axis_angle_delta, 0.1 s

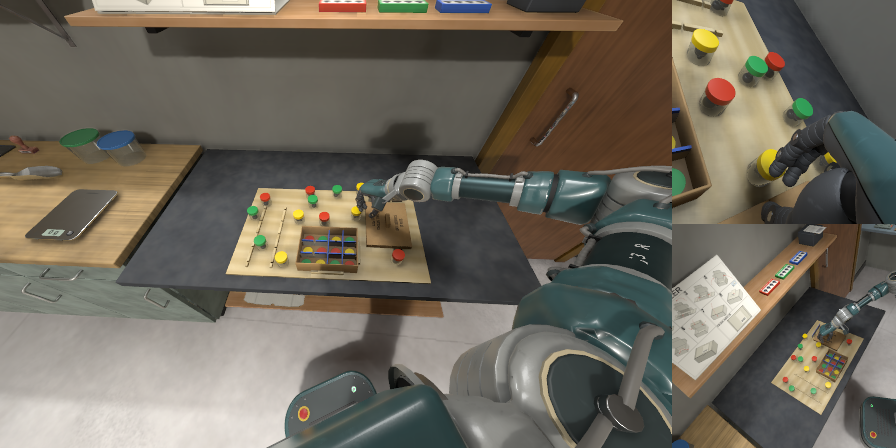R 517 -287 86, 5 4 -100, 95 31 6, 21, tips 15 29 125, 23 65 126, 7 65 125, -10 40 66, -21 39 60. Base. Head -21 52. Camera 123 -32 609, 57 -22 -79, -36 -93 0

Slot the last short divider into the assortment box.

position: 1.6 -2.6 0.0; rotation: -0.02 0.07 -1.00 10.0; gripper: 2.1; thumb: 0.0 0.0 0.0; index: 0.0 0.0 0.0; middle: 0.0 0.0 0.0; ring: 0.0 0.0 0.0; little: 0.0 0.0 0.0
base: 0.0 0.0 0.0
